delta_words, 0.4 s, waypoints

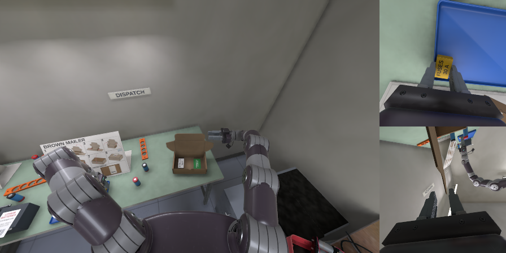R 132 606 550, -100 0 2, -2 -6 -100, 31. L -539 820 309, 0 100 4, -98 0 -21, 35. Base. Camera 847, 0 69 72, 100 0 0

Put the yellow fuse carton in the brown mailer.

R right 1 L left 1 up 29 away 1 ccw 1 close 2 B500500500
